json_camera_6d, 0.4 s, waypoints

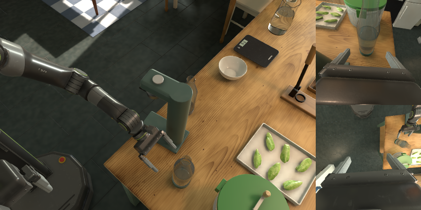R -245 186 433, 0 52 85, 67 -63 39, 110. L 25 209 997, 65 73 23, -61 67 -42, 110. Camera 1097, 0 -52 -85
{"right": {"position": [-0.245, 0.186, 0.433], "rotation": [-0.745, -0.570, 0.347, 0.667, -0.634, 0.392], "gripper": 0.110}, "left": {"position": [0.025, 0.209, 0.997], "rotation": [0.461, -0.127, -0.878, -0.609, 0.675, -0.418], "gripper": 0.110}}

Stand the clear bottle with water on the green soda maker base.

{"right": {"position": [-0.244, 0.186, 0.433], "rotation": [-0.745, -0.570, 0.346, 0.667, -0.634, 0.392], "gripper": 0.110}, "left": {"position": [0.078, 0.254, 1.006], "rotation": [0.457, -0.138, -0.879, -0.599, 0.683, -0.418], "gripper": 0.110}}
